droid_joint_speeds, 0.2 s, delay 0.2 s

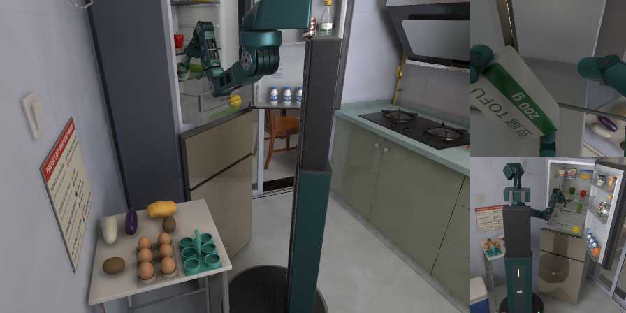R joints 53 60 97 6 -104 -166, 452 -429 1278, 29 -4 -96, -50 84 -19, 94, tips 0 -63 152, 35 20 152, -53 31 152. Torso joints 767. Base. Camera 16 1031 1529, 14 -90 -42, -99 -14 -2

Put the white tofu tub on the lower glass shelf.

[0.05, -0.15, -0.01, 0.20, 0.40, 0.27, 0.49, 0.000, -0.012, 0.000, 0.016, 0.011, 0.001, -0.016, 0.009, 0.005, 0.000, 0.000, 0.000, 0.00]
